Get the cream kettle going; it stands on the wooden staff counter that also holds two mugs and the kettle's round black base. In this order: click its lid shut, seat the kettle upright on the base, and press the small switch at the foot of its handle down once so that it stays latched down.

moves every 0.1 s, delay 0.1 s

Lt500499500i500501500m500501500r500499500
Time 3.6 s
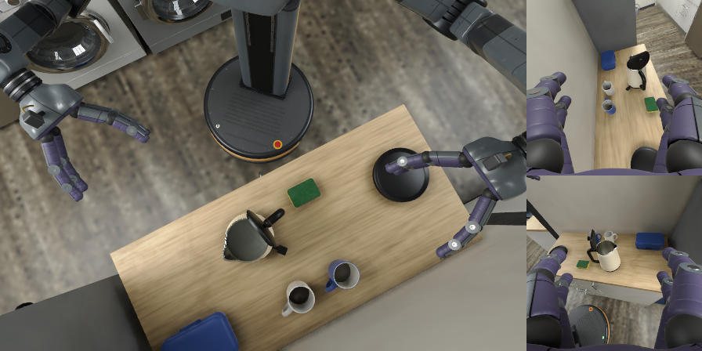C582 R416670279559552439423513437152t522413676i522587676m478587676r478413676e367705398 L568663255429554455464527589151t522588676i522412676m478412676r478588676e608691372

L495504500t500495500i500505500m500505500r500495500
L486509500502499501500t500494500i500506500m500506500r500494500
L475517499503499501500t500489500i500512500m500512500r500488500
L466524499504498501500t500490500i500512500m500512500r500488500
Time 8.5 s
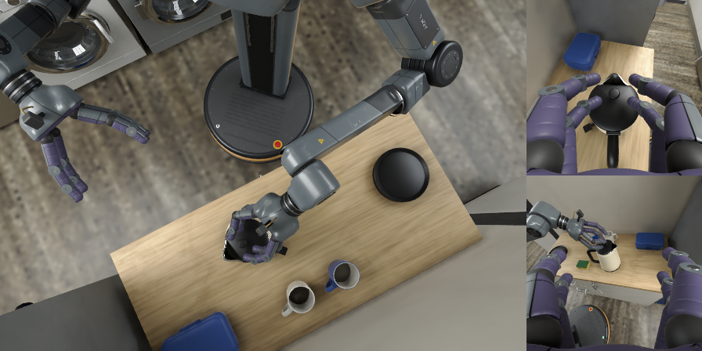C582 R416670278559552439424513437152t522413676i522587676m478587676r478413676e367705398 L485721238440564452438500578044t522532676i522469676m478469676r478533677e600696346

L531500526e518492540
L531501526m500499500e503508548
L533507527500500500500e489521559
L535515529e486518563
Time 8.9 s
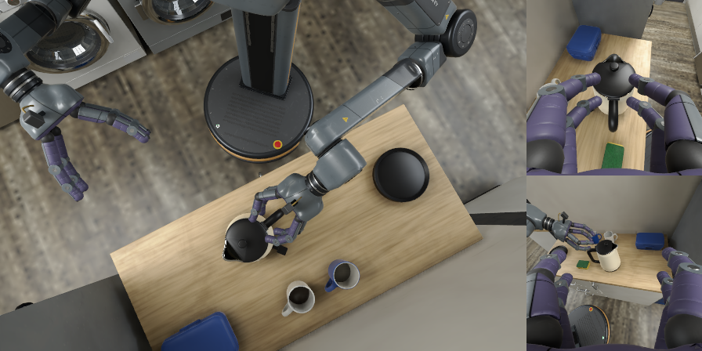C582 R416670278559552439424513437152t522413676i522587676m478587676r478413676e367705399 L499722250440564453438500579044t522532676i522469676m478468676r478532676e603698367

L532525526e492505553
L526533520
L520539514
L514540510
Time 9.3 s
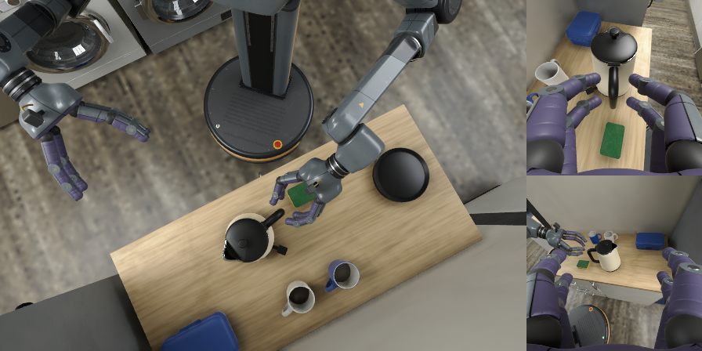C582 R417670279559552439424513437152t522413676i522587676m478587676r478413676e367705398 L511735259440564452438500579044t522532676i522469676m478468676r478532676e600698386

L509532507
L506522505
L503510503
L501503502
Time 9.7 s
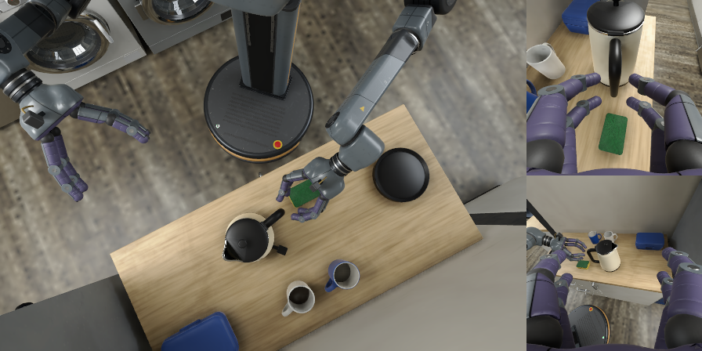C582 R416670279559552439424513437152t522413676i522587676m478587676r478413676e367705398 L514745261440564452438500578044t522532676i522469676m478468676r478532676e600697391

hold
hold
L495505496t500496500i500504500m500504500r500496500
L491509493t500494499i500507499m500509498r500492498
L488512490t500497500i500503500m500504500r500497500
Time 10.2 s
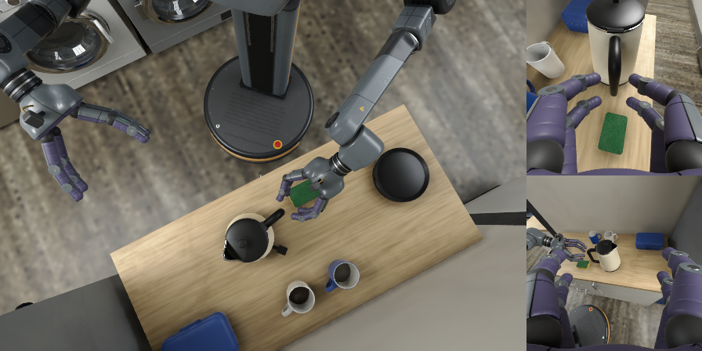C582 R416670279559552439423513437152t522413676i522587676m478587676r478413676e367705398 L513747260440564453438500578040t522530676i522470676m478470676r478530676e599699389

L488513490t500497499i500503499m500504499r500496499
L489512491t500488496i500516495m500516495r500483495
L490510493t500497500i500502500m500502500r500498500
L494506496t500495499i500507498m500508498r500493498
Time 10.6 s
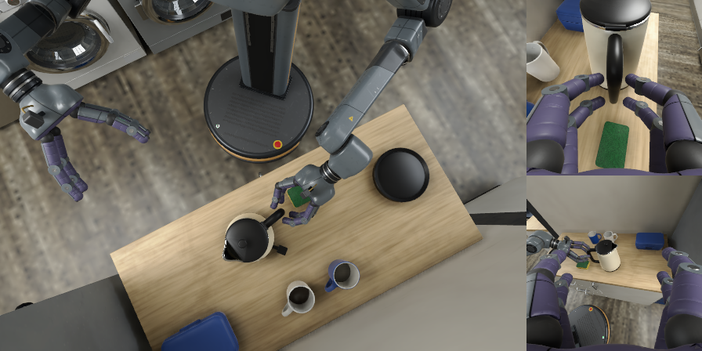C582 R416670278559552439423513437152t522413676i522587676m478587676r478413676e367705398 L508752256440564453438500579021t522521673i522481673m478482673r478518673e596704384

Lt500505503i500494503m500493503r500507503
hold
Lt500499501i500499502m500500502r500500502
Lt500495500i500504501
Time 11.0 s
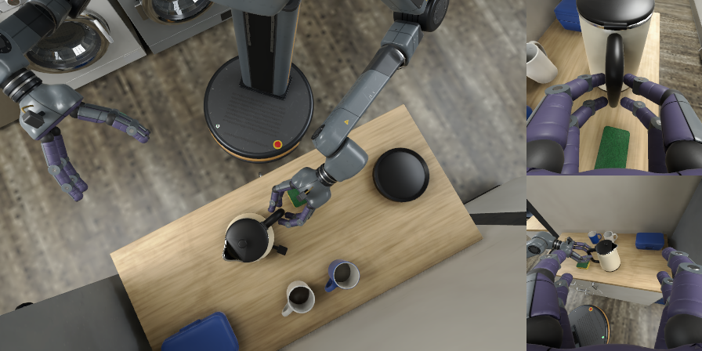C582 R416670279559552439423513437152t522413676i522587676m478587676r478413676e367705398 L507753256440564452438500578028t522524676i522477676m478477676r478523676e595704383

Lt500494500m500505500r500495500
Lt500495500i500505500m500505500r500495500
Lt500495500i500506500m500505500r500495500
Lt500495500i500506500m500501500r500495500
